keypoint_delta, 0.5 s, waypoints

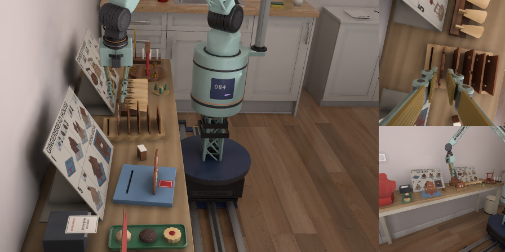R -242 771 1536, -2 98 18, 99 0 15, 22. Base. Camera 944, 3 50 86, 100 -6 0

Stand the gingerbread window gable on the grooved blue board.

R499538506500499501500499501 B500500500
